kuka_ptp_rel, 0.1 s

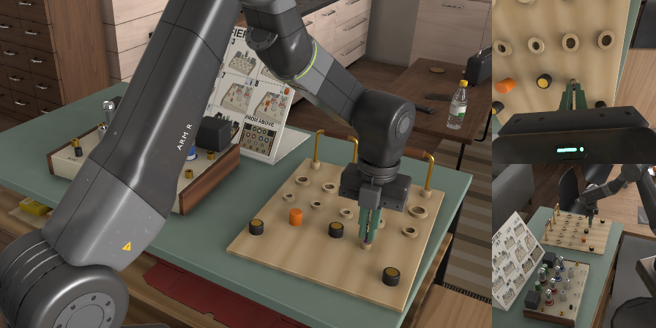R joints -39 46 82 0 53 -20, 515 279 44, 0 0 -100, 86 -52 0, 5. Torso joints 431. Base. Camera 233 -451 610, 7 87 -49, 100 -8 1

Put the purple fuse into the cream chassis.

PTP_REL {A1 0.02, A2 -0.40, A3 -0.16, A4 0.00, A5 0.55, A6 -0.02}
GRIP(0.0)
